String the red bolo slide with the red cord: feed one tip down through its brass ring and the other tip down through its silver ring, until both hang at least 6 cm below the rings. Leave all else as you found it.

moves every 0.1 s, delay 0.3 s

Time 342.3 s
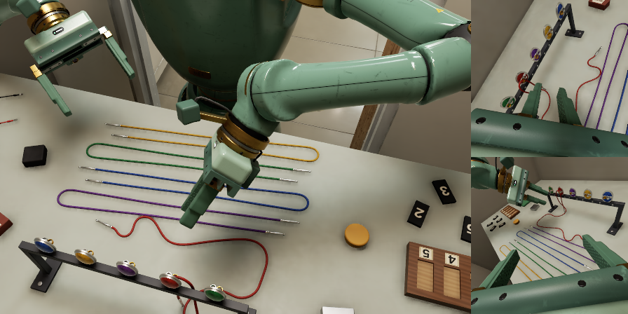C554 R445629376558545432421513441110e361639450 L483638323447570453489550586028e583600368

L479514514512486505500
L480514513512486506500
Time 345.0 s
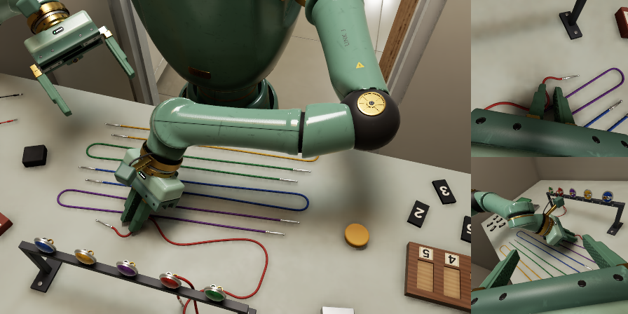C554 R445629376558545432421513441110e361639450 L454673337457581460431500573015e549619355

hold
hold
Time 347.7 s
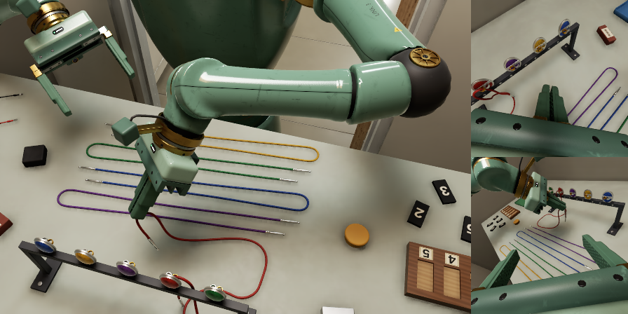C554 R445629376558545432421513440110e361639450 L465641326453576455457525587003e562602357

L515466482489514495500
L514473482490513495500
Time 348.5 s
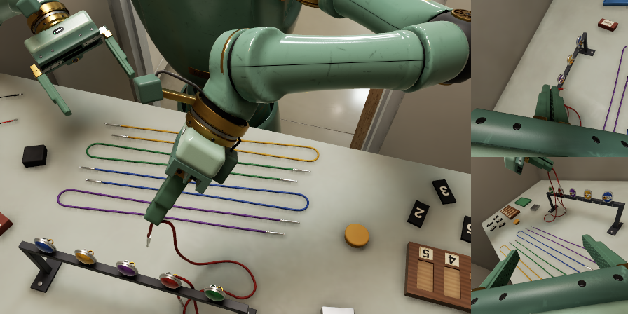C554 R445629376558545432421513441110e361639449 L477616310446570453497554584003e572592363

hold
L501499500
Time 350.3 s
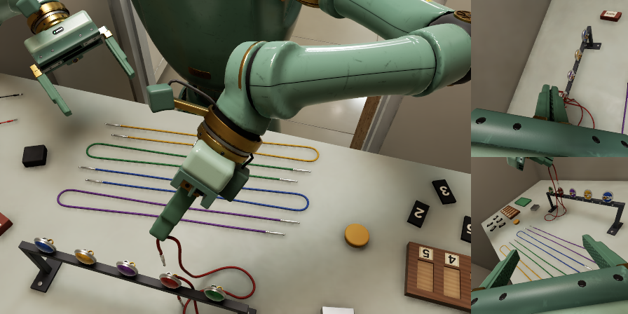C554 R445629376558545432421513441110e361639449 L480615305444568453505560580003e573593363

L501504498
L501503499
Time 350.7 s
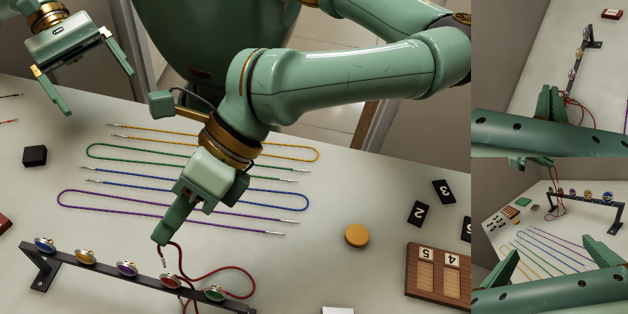C554 R445629376558545432421513441110e361639449 L480617304444568453505560580003e573594363

hold
hold
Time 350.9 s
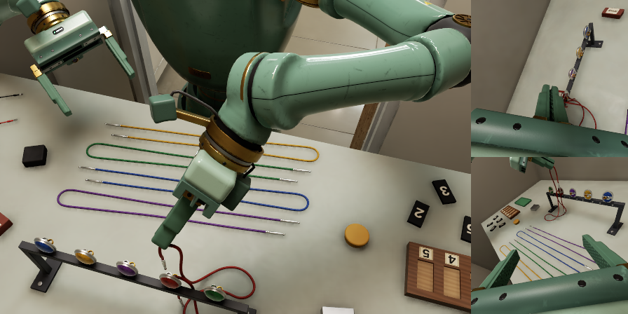C554 R445629376558545432421513441110e361639449 L480617304444568453505560580003e573594363

hold
hold
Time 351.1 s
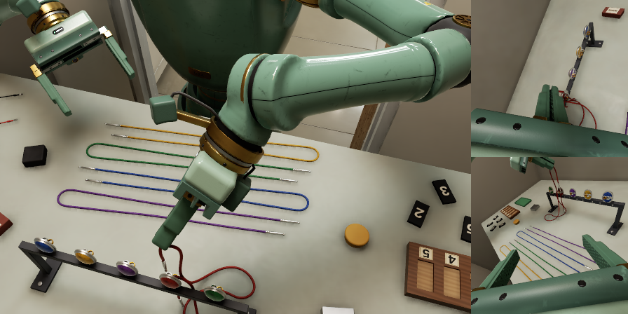C554 R445629376558545432421513441110e361639449 L480618304444568453505560580003e573594363

hold
hold
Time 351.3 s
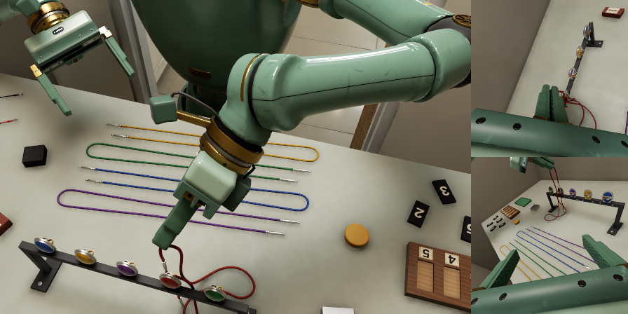C554 R445629376558545432421513441110e361639449 L480618304444568453505560580003e573594363

hold
L501500499
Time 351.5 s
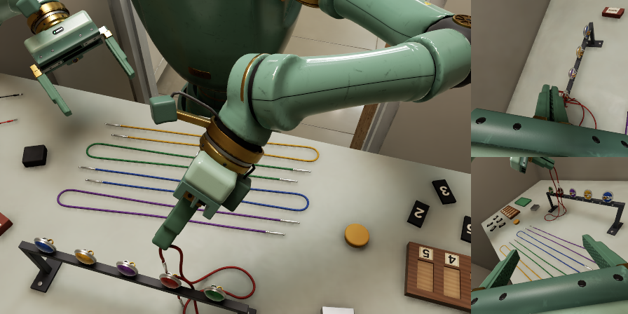C554 R445629376558545432421513441110e361639449 L480618304444568453505560580003e573594363

hold
L502500499
L501501500
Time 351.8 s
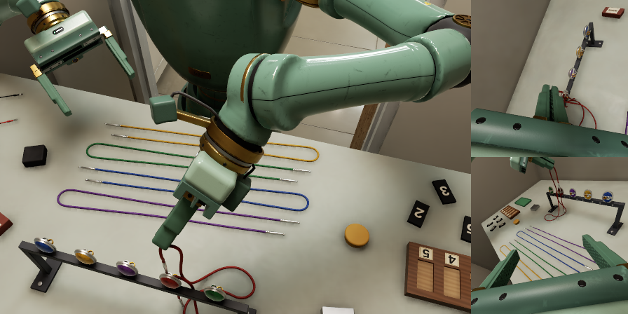C554 R445629376558545432421513441110e361639449 L480618304444568453505560580003e573594363

L501502500
L500504501
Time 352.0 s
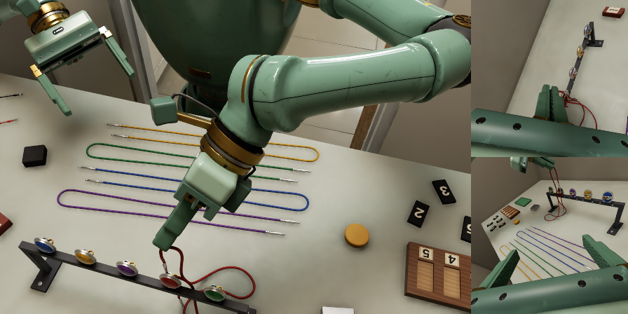C554 R445629376558545432421513441110e361639449 L480618303444568453505560580003e573594363

L500506500
L500506499
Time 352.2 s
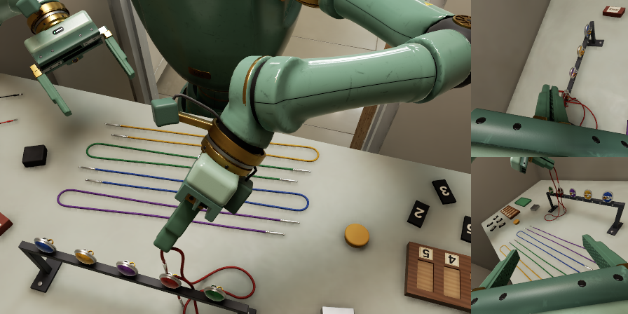C554 R445629376558545432421513441110e361639449 L481618303444568453505560580003e573594363

L499505497
L499505497
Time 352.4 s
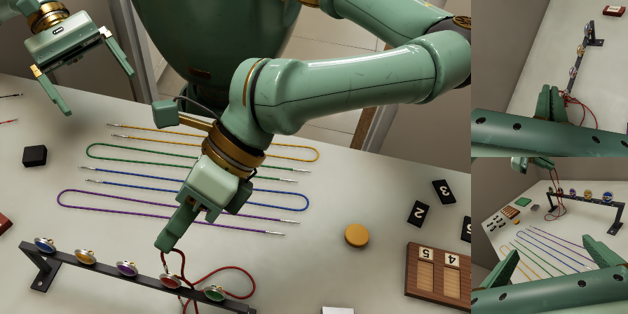C554 R445629376558545432421513441110e361639449 L481619303444568453505560580003e573595363

L499507497
L500508499
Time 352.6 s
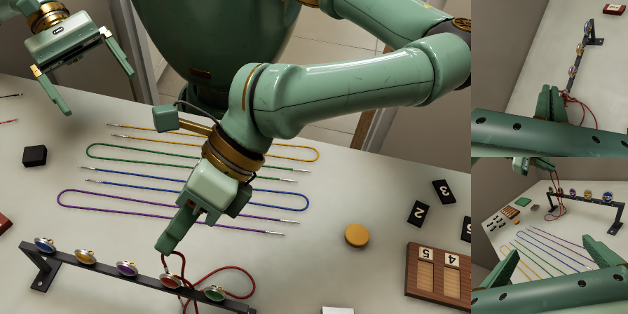C554 R445629376558545432421513441110e361639449 L481620303444568453505560580003e573595363

L500509501
L498510504
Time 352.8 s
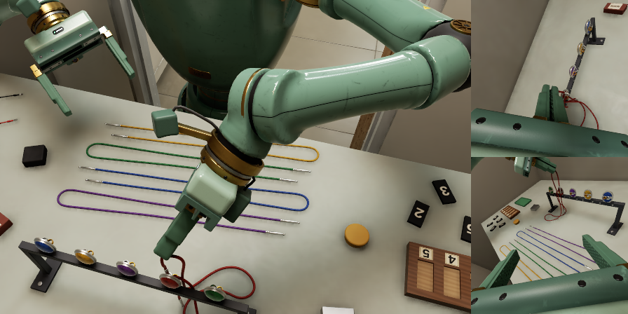C554 R445629376558545432421513441110e361639449 L480622302444568453505560580003e573596362

L497511506
L496512508
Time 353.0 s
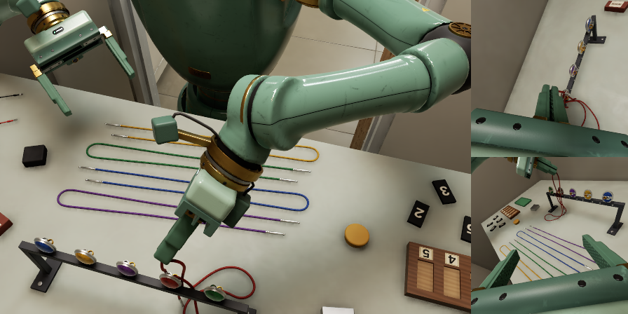C554 R445629376558545432421513441110e361639449 L480624302444568453505560580003e572597362

L495512508
L496512508
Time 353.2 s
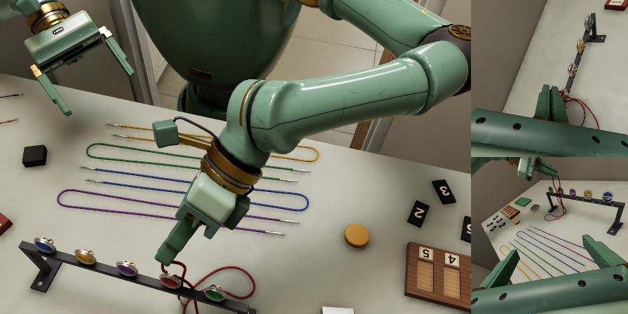C554 R445629376558545432421513441110e361639449 L480626302444568453505560580003e573598362

L497513507
L499513505
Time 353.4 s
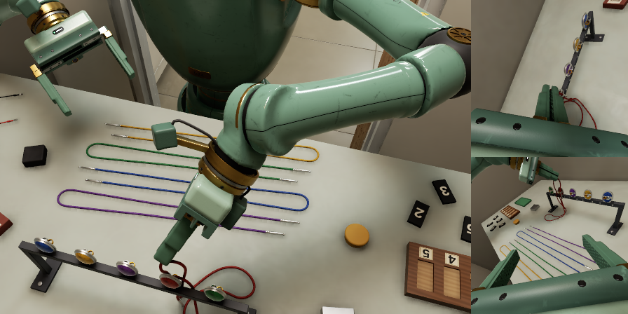C554 R445629376558545432421513441110e361639449 L479628304444568453505560580003e573599362

L500512504
L501509502
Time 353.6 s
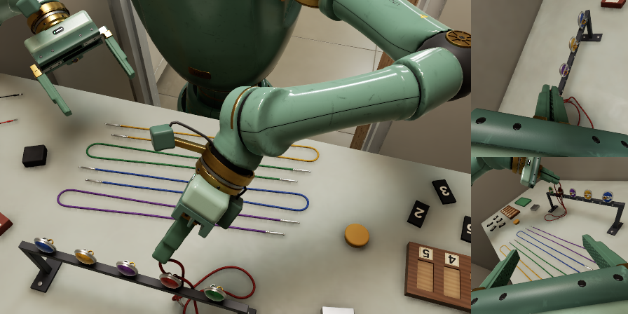C554 R445629376558545432421513441110e361639449 L478631305444568453505560580003e573600362

L501506501
L500503501
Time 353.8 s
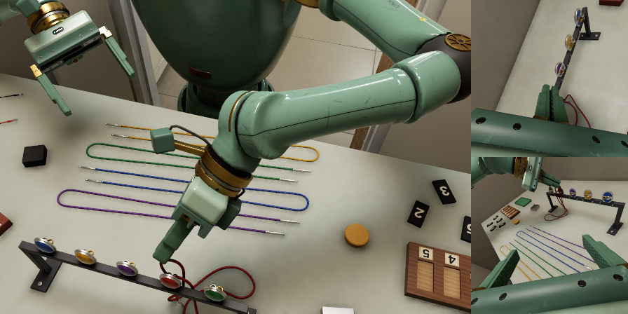C554 R445629376558545432421513441110e361639449 L478634306444568453505560580003e573601362

hold
hold
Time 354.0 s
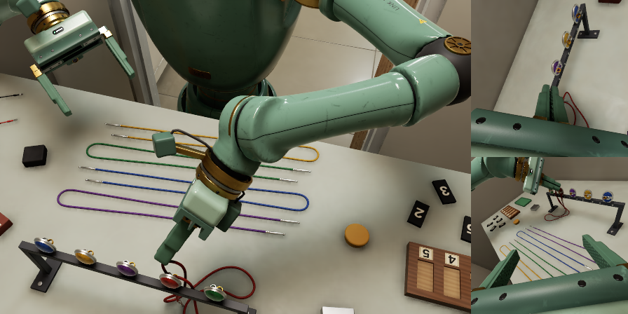C554 R445629376558545432421513441110e361639449 L478636306444568452505560580003e573602362

hold
hold
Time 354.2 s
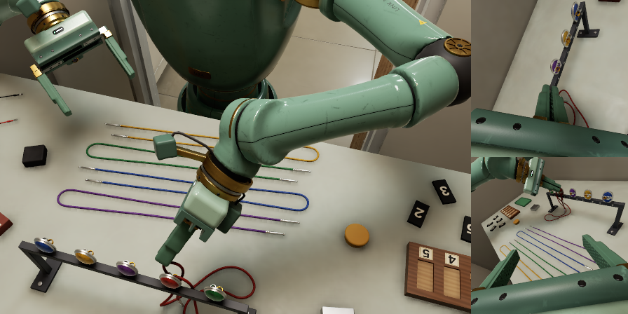C554 R445629376558545432421513441110e361639449 L478637307444568453505560580003e573602362

hold
hold
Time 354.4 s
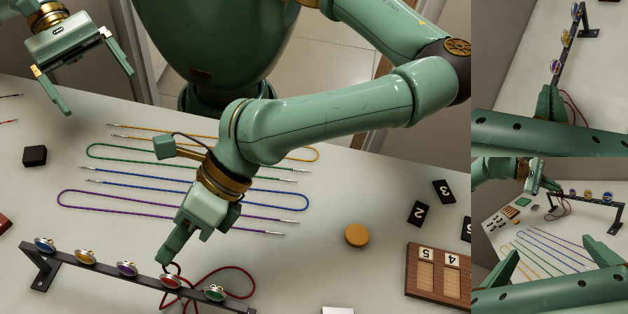C554 R445629376558545432421513441110e361639449 L478637307444568453505560580003e573602362

hold
L501499501500500500512
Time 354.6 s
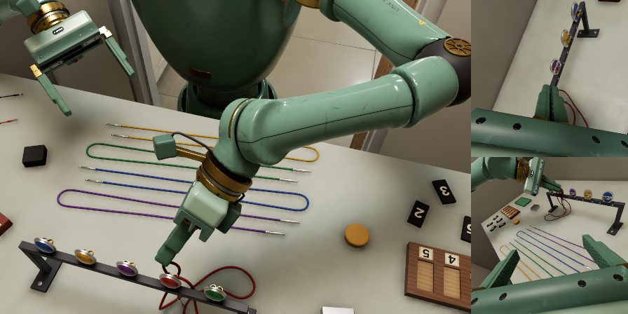C554 R445629376558545432421513441110e361639449 L478637307444568453505560580003e573602362

hold
hold
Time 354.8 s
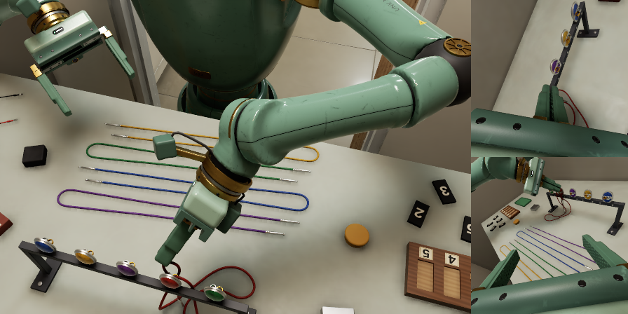C554 R445629376558545432421513441110e361639449 L478637307444568453505560580003e573602362

hold
L500499502
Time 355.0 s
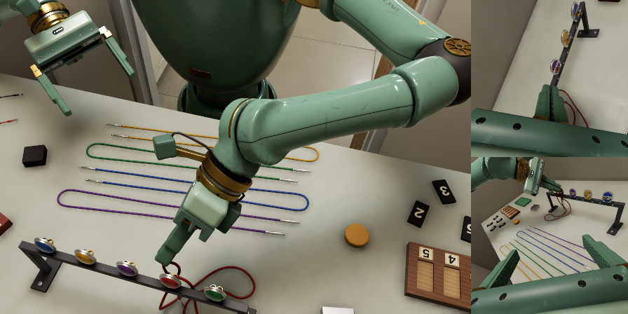C554 R445629376558545432421513441110e361639449 L478637307444568453505560580007e573602362

L502498506
L504495513
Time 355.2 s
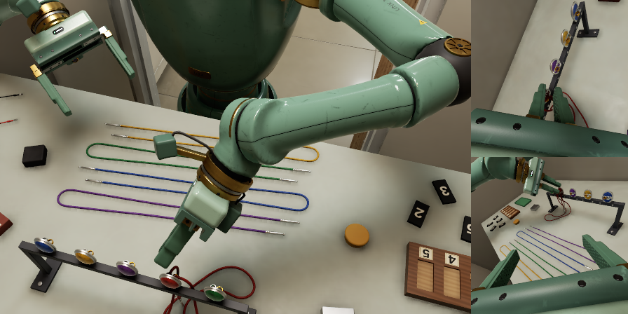C554 R445629376558545432421513441110e361639449 L478637307444568453505560580015e574602362

L506492521501499501500
L507490525502497502535e513493508
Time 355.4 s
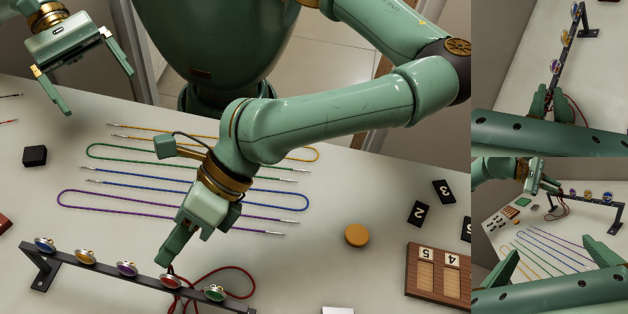C554 R445629376558545432421513441110e361639449 L478637307444568453505560580015e574602362

L507489524503494503500
L506489521504490504500
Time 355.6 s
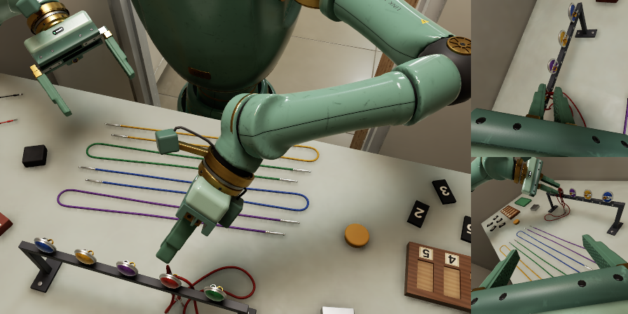C554 R445629376558545432421513441110e361639449 L479636309444568452505560580015e575602363

L506489518506487506500
L506489517507486507500
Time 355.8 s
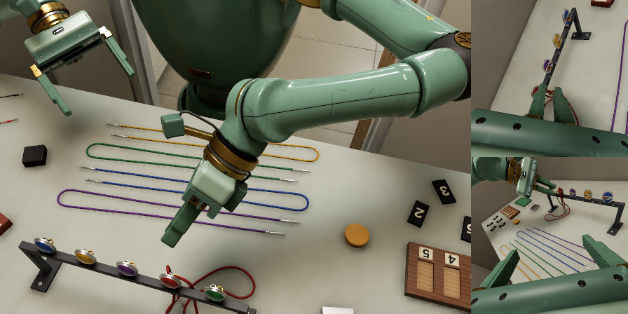C554 R445629376558545432421513440110e361639449 L480634314444568452502559581016e578601365

L506488517506486507500
L505488517506486507500
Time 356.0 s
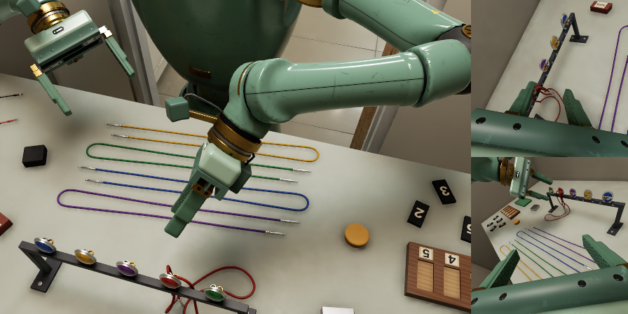C554 R445629376558545432421513440110e361638450 L481632319446567450495557582050e580600366

L505489516506486507500
L504492512505489505500
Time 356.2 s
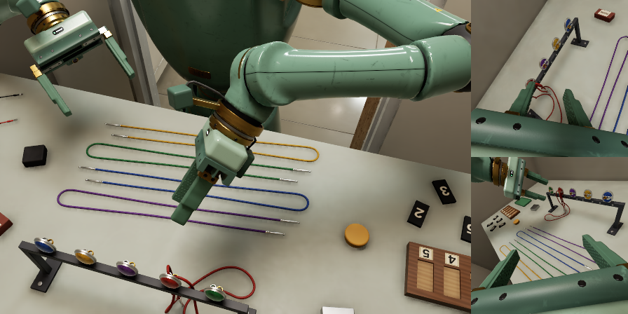C554 R445629376558545432421513441110e361639450 L482630322447567448483552584050e581599367

L503494509503492503500
L501496506502496502500
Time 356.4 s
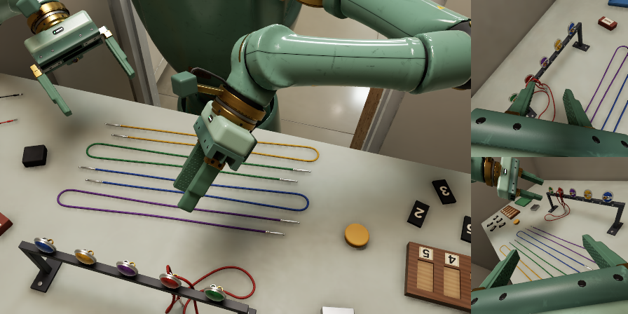C554 R445629376558545432421513440110e361639450 L483627326449566445472547583050e582599367

hold
hold
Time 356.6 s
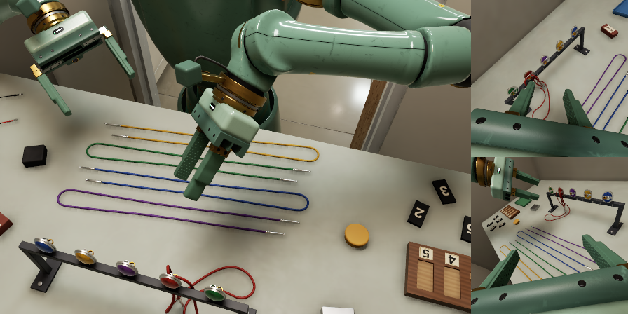C554 R445629376558545432421513440110e361638450 L484625329451566443462543582050e582598368

hold
hold
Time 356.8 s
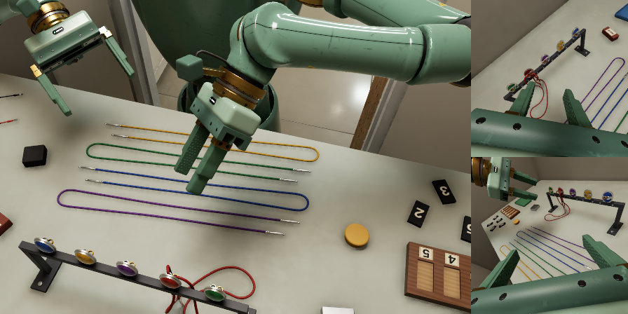C554 R445629376558545432421513441110e361638450 L485625330452566442459541581050e582598367

hold
hold
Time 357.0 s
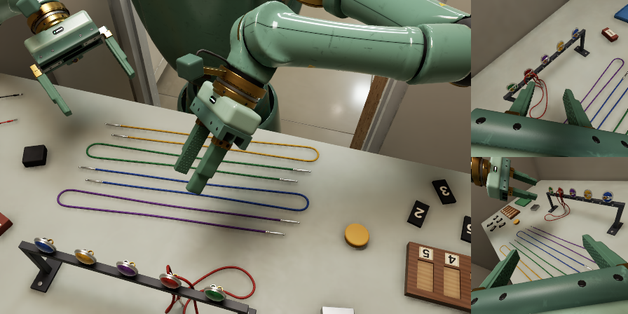C554 R445629376558545432421513441110e361638450 L485625330452566443459541581050e582598368

hold
hold
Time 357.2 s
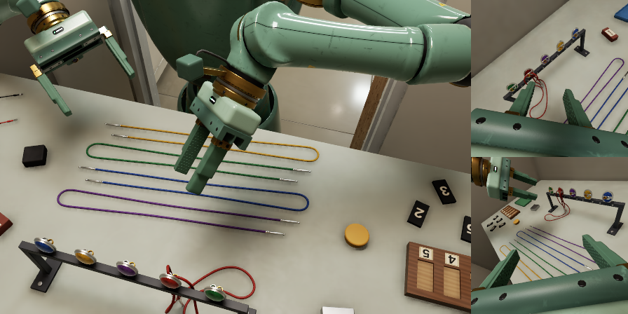C554 R445629376558545432421513441110e361638450 L485625330452566443459541582050e582598367

hold
hold
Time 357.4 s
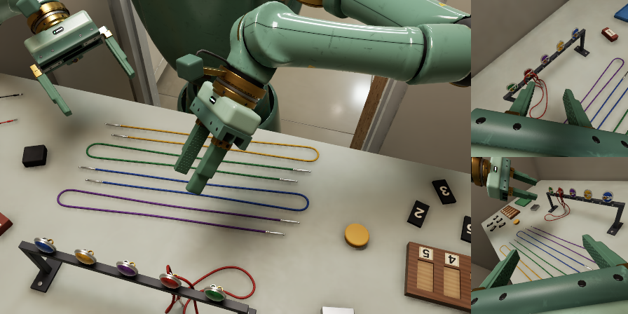C554 R445629376558545432421513441110e361638450 L485625330452566443459541582050e582598367

hold
hold
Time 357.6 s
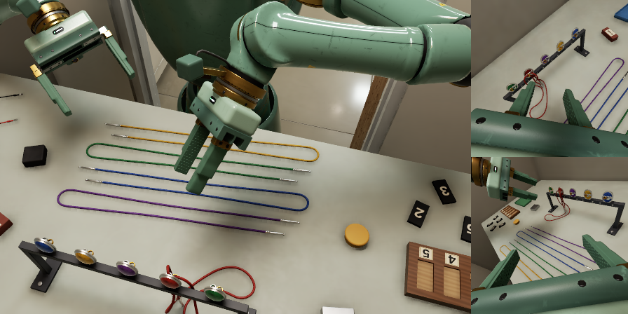C554 R445629376558545432421513441110e361638450 L485625330452566443459541582050e582598367

done
